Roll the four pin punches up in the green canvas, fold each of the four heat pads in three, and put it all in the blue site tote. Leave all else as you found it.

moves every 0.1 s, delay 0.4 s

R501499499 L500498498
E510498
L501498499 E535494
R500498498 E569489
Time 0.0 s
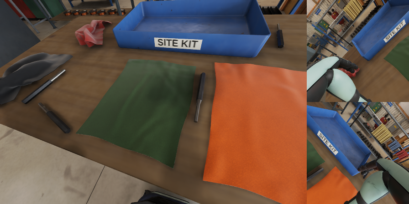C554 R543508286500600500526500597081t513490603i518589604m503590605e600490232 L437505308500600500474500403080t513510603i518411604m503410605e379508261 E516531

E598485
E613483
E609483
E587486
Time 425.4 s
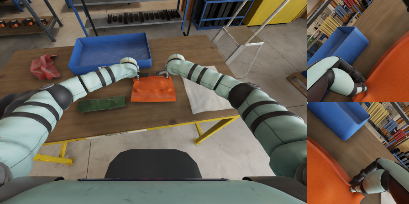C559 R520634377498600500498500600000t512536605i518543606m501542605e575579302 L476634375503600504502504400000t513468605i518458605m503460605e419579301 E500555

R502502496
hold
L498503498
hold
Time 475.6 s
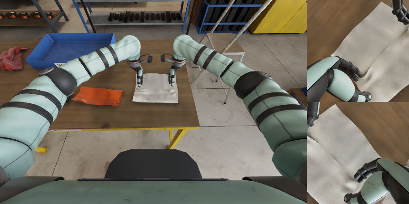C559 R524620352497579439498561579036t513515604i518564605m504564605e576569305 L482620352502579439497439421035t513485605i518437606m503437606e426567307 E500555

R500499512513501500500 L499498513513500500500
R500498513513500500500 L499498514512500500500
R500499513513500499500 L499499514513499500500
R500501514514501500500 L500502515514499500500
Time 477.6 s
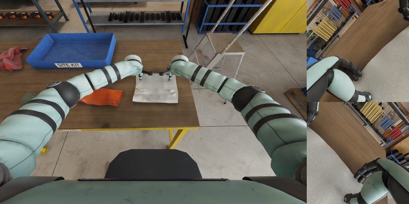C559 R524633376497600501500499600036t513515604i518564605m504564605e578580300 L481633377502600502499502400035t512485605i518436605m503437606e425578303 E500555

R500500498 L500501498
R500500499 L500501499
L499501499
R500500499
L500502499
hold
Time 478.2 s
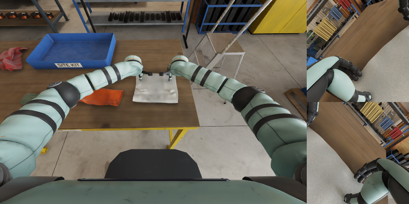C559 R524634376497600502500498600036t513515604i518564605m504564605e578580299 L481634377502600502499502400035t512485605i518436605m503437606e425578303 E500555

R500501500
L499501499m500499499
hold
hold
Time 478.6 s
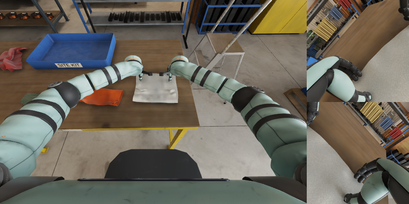C559 R524634377497600502500498600036t513515604i518564605m504564605e578581300 L481634377502600502499502400035t512485605i518436605m503437605e425578303 E500555

Lt501500499
Rm499500501 Lm500500501
hold
Lm500501501
R500501499t500504500i500498500m500497500 Lt500498500i500503500m500503500
Rt500509500i500492500m500492500 L500501499t500492501i500509500m500508500
Rt500512500i500489500m500488500 Lt500489501i500511500m500512500
Rt500512500i500489500m500488500 L500502499i500512500m500511500
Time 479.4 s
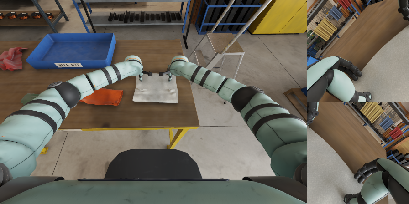C559 R524634377497600502500498600036t512514604i518564605m503563605e578581300 L481634377502600502499502400036t513485604i518437605m503436605e425578303 E500555

Rt500511500i500491500m500495500 Lt500489500i500505500
Rt500505499i500496500m500494499 L499502500t500495500i500505500m500505500
Rt500506499i500496500m500499499
Rt500505498i500499499m501497499 Lt500494498i500505499
Rt500510497i500496498m501496499 Lt501488496i499509497m500504498
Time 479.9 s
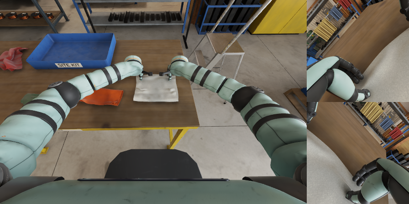C559 R524634377497600502500498600019t512522605i518554605m503554606e578581300 L481634378502600502499502400019t513478605i518446605m503446605e425578304 E500555

Rt501514495i500493497m501494498 Lt501484495i499511496m500505498
L499501499
R500500497t500508497i500495499m500497499
L499501497
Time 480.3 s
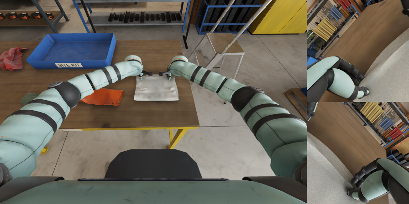C559 R524634377497600502500498600010t513527604i518549605m503551605e578581300 L481634378502600501499501400012t513475605i518450606m503450605e425578304 E500555

R500500497 L499501497
Rt500507498 L499501497
R500501497m500498500 L499501497t500492497
Ri499495498 L499501496
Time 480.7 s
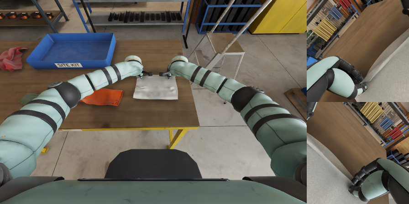C559 R524634376497600502500498600000t514534602i518546604m504548604e578581300 L481634377502600502499502400001t514467603i518454604m503454604e425578303 E500555

R501501497t500507497m500497499
R501501497 L499502497
R501501497 L500502497
R500501497i500494498 L500502496
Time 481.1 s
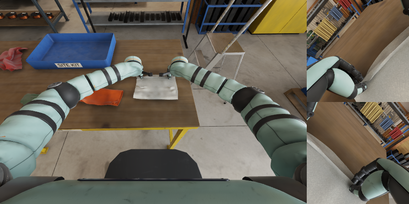C559 R524634376497600502500498600000t514535602i518547604m504548604e578581299 L481634377502600502499502400000t514467603i518454604m503454604e425578303 E500555

R500502497
R501502497 L499502497
L499502497
R501501498
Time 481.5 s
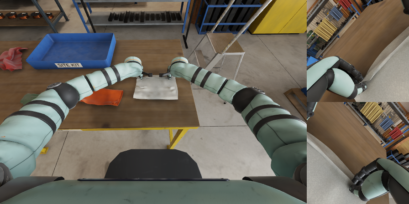C559 R524634375497600502500498600000t514534602i517547604m504547604e579581299 L481634376502600502499502400000t514467603i518454604m503454604e424579303 E500555

Rt500508498
hold
hold
Rm500497499
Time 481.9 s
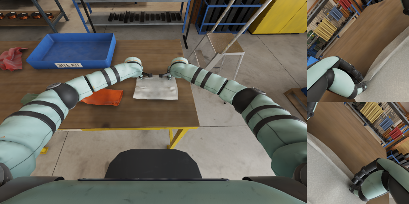C559 R524634375497600502500498600000t514534602i518546604m504547604e579582299 L481634375502600502499502400000t514467603i518454604m503454604e424579303 E500555

hold
Rt500507497 Lt500493498
R501502499t500506498i499495498m500497499 Lt500494498i500506498
Rt500505498
hold
Lt499495499
Rt500505499i500496499 Lm500501500
Rt500504499m500498500
Li499506498
Lt499495498
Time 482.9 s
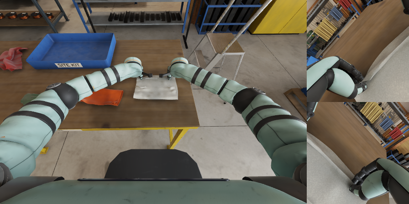C559 R524634375497600502500498600000t513535603i517547604m504547604e579582299 L481634375502600502499502400000t514467603i518454605m503454604e424579303 E500555

Rt500505498m500497499 Lm500502499
hold
R501501499500501500500 L500501498500500500500
R501499498 L500499497
R501496497501500500500 L499496497501500500500
R501493496502500500500 L499493496502500499500
R501490495503501500500 L500491495503500499500
R500490495503501500500 L500490495503500499500
R500491496502500500500 L500491496
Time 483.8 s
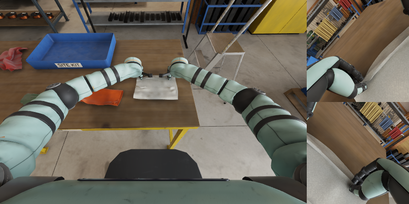C559 R524634374497600502501498600000t513534603i517547605m503547604e579582299 L481634375502600502499502400000t514467603i518454605m503454604e423579302 E500555

R500492497502500500500 L499492497502500500500
R500494498 L499494498
R500496498501500500500 L500495498
R500496498
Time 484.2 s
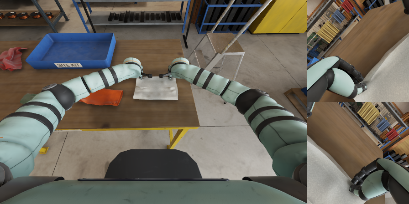C559 R524631373497600506502494600000t513534603i517547605m503547605e582582297 L481631373503600506499506400000t514467603i518454605m503454604e420579301 E500555

hold
hold
L500498498501500500500
R500495498501500500500 L500494498502500499500
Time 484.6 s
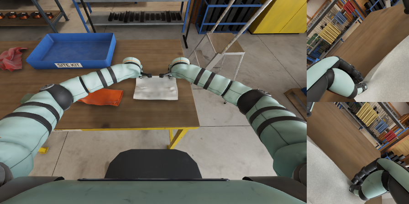C559 R524629372497600508502492600000t513534603i517547605m503547605e583582297 L481629373503600508499508400000t514467603i518454605m503454604e419579301 E500555

R500491497503500500500 L500490497503500499500
R501487494504500500500 L500487494504500500500
R501485492505500500500 L500486492505500500500
R500486491505500500500 L500486490505500500500
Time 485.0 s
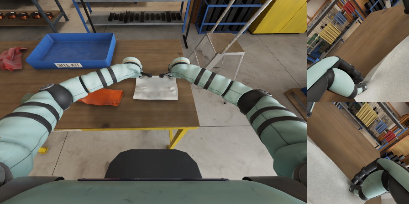C559 R524629372497600508501492600000t513534603i517547605m503547605e583582297 L481629373503600508499508400000t514467603i518454605m503454604e419579301 E500555

R500488489505500500500 L500488488505500500500
R500490486506500500500 L499490486506500500500
R500492484506501500500 L499491485506500500500
R500494483506501500500 L500493484506500500500e493504495
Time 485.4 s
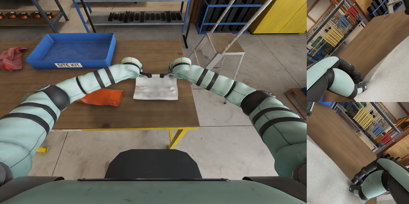C559 R524624370497599514501486599000t513534603i517547605m503547605e586582296 L481624371504599514499514401000t514467603i518454605m503454604e416579300 E500555

R500497483506500500500e508505493 L500497483505499500500e494505495
R500500483505500500500 L500500483505499500500
R500502483505500500500 L500502484506500500500
R500503483505500500500 L500504484506500500500
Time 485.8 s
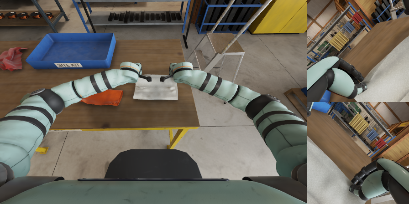C559 R524620365497597523502477597000t513534603i517547605m503547605e589584293 L481619366504597523499523403000t514467603i518454605m503454604e412580297 E500555

R500505483505500500500 L500505483505500500500
R500506484505500500500 L500506484505500500500
R500507486505500500500 L500507486505500500500
R500509487505501500500 L500509487504500500500
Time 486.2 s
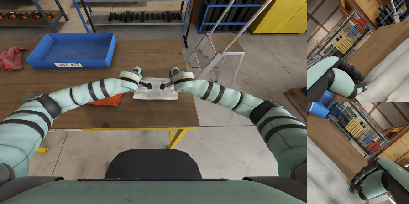C559 R524619358497595531502469595000t513534603i517547605m503547605e592587289 L481619359504595532500532405000t514467603i518454605m503454604e409584294 E500555

R500510487505500500500 L500510488504500500500e499507493
R500510489504500500500 L500509489504500500500e499506494
R500508491503500500500 L500508491504500500500e500506495
R500506493502500500500 L500507494
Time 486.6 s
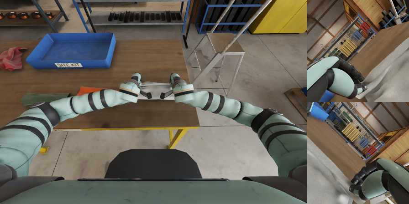C559 R524622352497592538502462592000t513534603i517547605m503547605e594592284 L481622353504592539500539408000t514467603i518454605m503454604e408589290 E500555

R500504495502500500500e500501499 L500504496502500500500
Re500499501
R500500499 L499500498
hold
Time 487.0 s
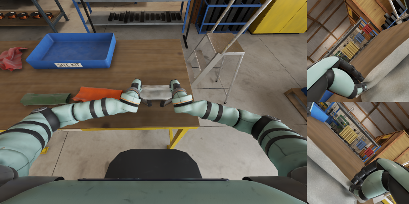C559 R524627348497590544502456590000t513534603i517547605m503547605e595595279 L481627349504589544500544410000t514467603i518454605m503454604e407592286 E500555

hold
hold
Rt500503499i500497499m500500499 Lt500497499i500503499m500499500
Rt500494501i500505501m500507501 Lt499505500i500495500m500493501
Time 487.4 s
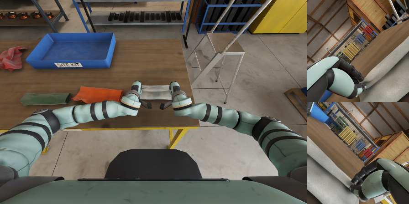C559 R524628347497589545502455589000t513534603i517547605m503547605e595596279 L481628348504589546500546411000t514467603i518454605m503454604e407593286 E500555

Rt499484502i500514501m500513501 Lt499514501i500485501m500486501
Rt499481502i500516501m500513501 Lt499517501i500483501m500487501
Rm500511500 Lt499514501i500486500m500488500
Rt500492500 Lm500493500
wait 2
Rm500501500
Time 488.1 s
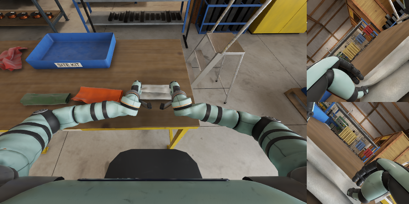C559 R524628347497589545502455589022t513523605i517558606m503557605e595596279 L480628348504589546500546411021t513477604i518443606m503443605e407593285 E500555

hold
R500498499
R500498498 L500498499
R500497498 L500497498
R500497498
R500497498 L500497498
R500497497 L500497497
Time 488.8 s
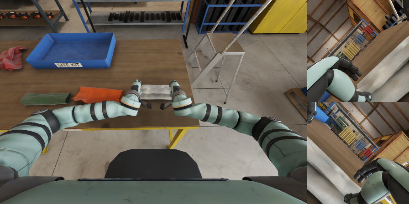C559 R524628347497589545502455589036t512515605i517563606m503564605e595596279 L480628348504589546500546411036t512485604i518436605m503436605e407593285 E500555

R500497497 L500497497
R500496497 L500496497
R500496497 L500496496
R500496496 L500496496
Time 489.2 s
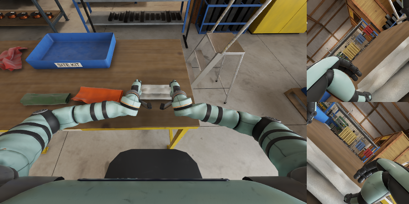C559 R524628346497589545502455589036t512515605i517563606m503564605e595596279 L481627347504589546500546411036t512485604i518436605m503436605e407593285 E500555

R500494496 L500494497
R500492496 L500492497
R500490496 L500490496
R500488496 L500488496
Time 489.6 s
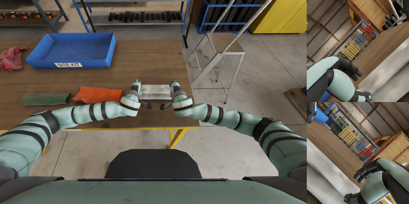C559 R524627345497589545502455589036t512515605i517563606m503564605e596596278 L481627346504589546500546411036t512485604i518436605m503436605e406593285 E500555

R500486496 L500486496
R500485496e500496503 L500484496e500496503
R500485496e500496504 L500485496e500496503
R499486497e499498503 L500487497e500497502
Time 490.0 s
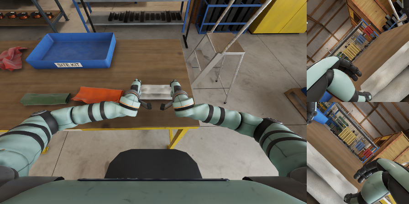C559 R524624344497589545502455589036t512515605i517563606m503564605e596596278 L481624345504589546500546411036t512485604i518436605m503436605e406593285 E500555

R499490498 L499490498
hold
R500498499
hold
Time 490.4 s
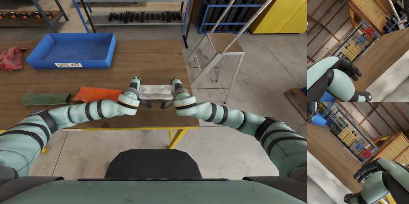C559 R524618342497589545502455589036t512515605i517563606m503564605e596595278 L481618344504589546500546411036t512485604i518436605m503436605e406592285 E500555

hold
R499499500497500500500t500495500i500505500m500505500 L502499499497500500500t500506500i500495500m500494500
R498499500494500499500t500490500i500511500m500510500 L503499500494500501500t500511500i500489500m500489500
R497498500491500499500t500485500i500515500m500514500 L504498501491500501500t500514500i500486500m500486500
R496498500489500500500 L505498501489500500500
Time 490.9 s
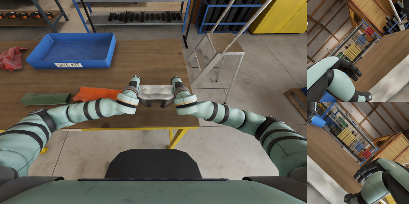C559 R524616342497589545502455589036t512515605i517563606m503564605e596595279 L480616343504589546500546411036t512485604i518436605m503436605e405592285 E500555

R496499501489500500500 L505499501488500500500
R497500501488499500500e494494510 L504500501488500500500i500498500e507494509
R497500501488499500500 L503501500488500500500
R497500502488500500500 L502501501488500500500
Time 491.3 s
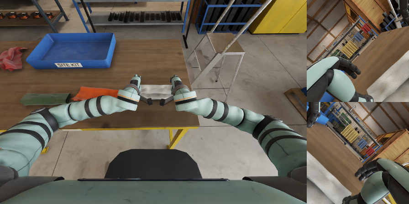C559 R523616342497593538502462593053t512507605i517573606m503572605e595595280 L482616344504592538500538408054t512494605i518427605m503427605e407592287 E500555

R498501502488500500500 L502501501488500500500
R499502502488499500500 L501501501488501500500
R500503502488499500500 L500502502488501500500
R500503503488500500500 L500504503488500500500
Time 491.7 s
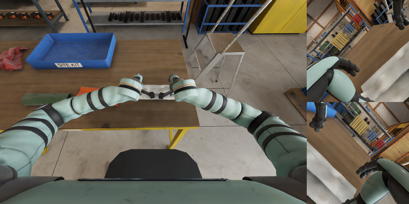C559 R522617342497598520501480598066t512500605i517579606m503578605e591593284 L483617344503598520500520402065t512500604i518421605m503422605e411590290 E500555

R500504504488500500500 L500505504488500500500
R500507505488500500500 L500506505488500500500
R500506505490500500500 L500506505489500500500
R501505504492499500500 L499505504491501500500
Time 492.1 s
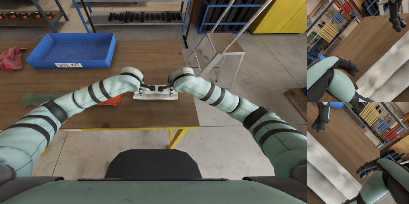C559 R521619343497600501500499600067t512499605i517579606m503578605e589592287 L484619344503600501499501400065t512500604i518421605m503422605e413588293 E500555

R501503503494500500500 L499504502494501500500
R500502501495500500500 L500502501496500500500
L500500500498500500500
R500499499
